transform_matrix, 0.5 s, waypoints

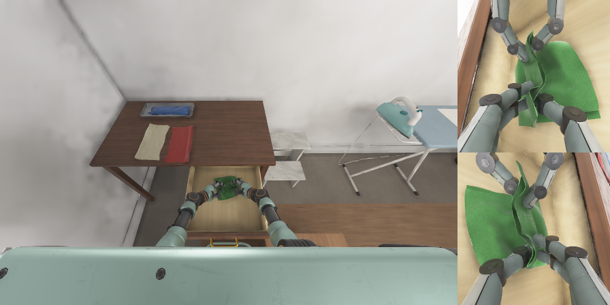R 495 -35 731, 57 54 -62, 73 1 68, 0, tips 0 -4 146, 12 7 148, -12 11 145. L 479 45 731, 57 -55 -61, -73 0 -68, 0, tips 0 3 146, 12 -7 148, -12 -9 145. Base. Head 0 55. Camera 125 0 1601, 57 0 -82, 0 -100 0
right matrix: -0.373 0.730 0.572 0.495 0.842 0.007 0.540 -0.035 0.390 0.683 -0.617 0.731; gripper: 0.000; thumb: 0.000 -0.004 0.146; index: 0.012 0.007 0.148; middle: -0.012 0.011 0.145
left matrix: -0.372 -0.731 0.572 0.479 -0.836 -0.005 -0.549 0.045 0.404 -0.682 -0.609 0.731; gripper: 0.000; thumb: 0.000 0.003 0.146; index: 0.012 -0.007 0.148; middle: -0.012 -0.009 0.145
base: 0.000 0.000 0.000
head: 0.001 0.959

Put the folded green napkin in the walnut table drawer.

right matrix: -0.366 0.742 0.561 0.482 0.838 0.001 0.545 -0.036 0.404 0.670 -0.623 0.722; thumb: 0.000 0.013 0.137; index: 0.012 -0.010 0.140; middle: -0.012 0.002 0.142
left matrix: -0.363 -0.746 0.558 0.464 -0.836 -0.004 -0.549 0.043 0.412 -0.666 -0.622 0.722; thumb: 0.000 -0.014 0.136; index: 0.012 0.009 0.140; middle: -0.012 -0.001 0.142
head: 0.002 0.959
